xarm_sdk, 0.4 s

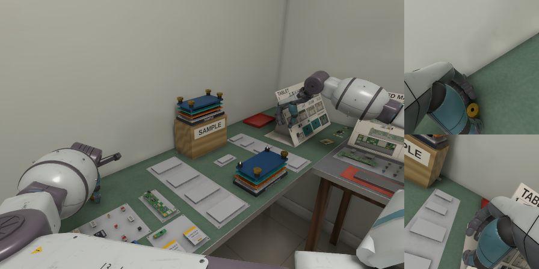R 722 -629 983, -1 0 -100, 99 -16 -1, 29, tips 21 33 153, 34 83 154, 9 83 154. L 977 243 874, 1 0 -100, -100 -3 -1, 44, tips 21 -26 153, 33 -91 155, 9 -90 154. Base. Camera 151 390 1466, 69 -58 -44, -65 -76 -3
right.set_servo_cartesian([722.1, -628.6, 983.1, -179.5, 0.1, 80.9])
right.set_gripper_position(211)
right.move_thumb(21.0, 33.1, 153.0)
right.move_index(33.7, 82.6, 154.0)
right.move_middle(9.1, 83.4, 154.1)
left.set_servo_cartesian([977.0, 243.2, 873.7, -179.6, -0.2, -88.1])
left.set_gripper_position(312)
left.move_thumb(21.3, -26.1, 153.0)
left.move_index(33.3, -90.6, 154.7)
left.move_middle(9.2, -89.9, 154.0)
base.move(0.0, 0.0, 0.0)

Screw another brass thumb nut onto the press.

right.set_servo_cartesian([722.1, -628.9, 983.0, -179.5, 0.1, 80.9])
right.set_gripper_position(209)
right.move_thumb(21.2, 33.0, 153.1)
left.set_servo_cartesian([976.9, 243.3, 869.9, -179.6, -0.2, -87.8])
left.set_gripper_position(279)
left.move_thumb(21.3, -29.5, 153.0)
left.move_index(33.3, -87.1, 154.7)
left.move_middle(9.2, -87.4, 154.0)
base.move(0.0, -0.1, 0.0)
